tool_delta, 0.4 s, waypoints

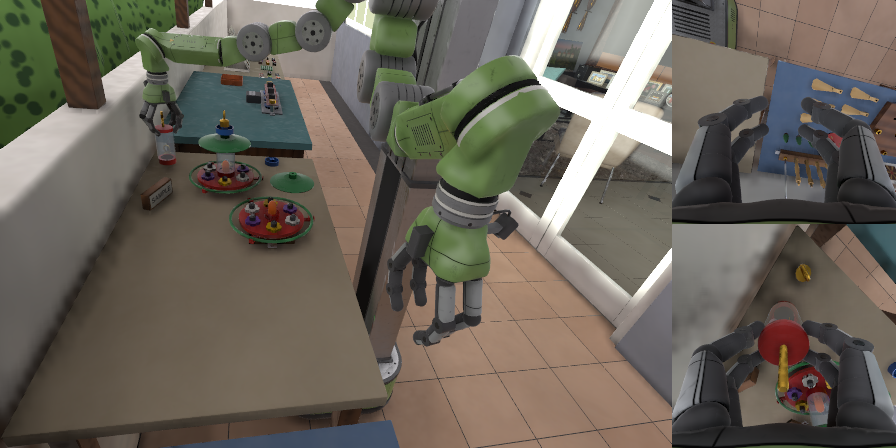R -513 473 1191, -1 100 1, 66 0 75, 40, tips 19 -28 146, 18 27 146, -18 28 146, -18 -29 146. L 152 327 321, 0 100 0, 38 0 -92, 36, tips 18 26 147, 18 -26 147, -18 -26 147, -18 26 147. Base. Camera 611, 7 54 84, 99 -13 0

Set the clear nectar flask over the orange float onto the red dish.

R470493429500499499486t499516495i500479494m500479494r500522493 L501500500t500500500i500500500m500500500r500500500 B500500500
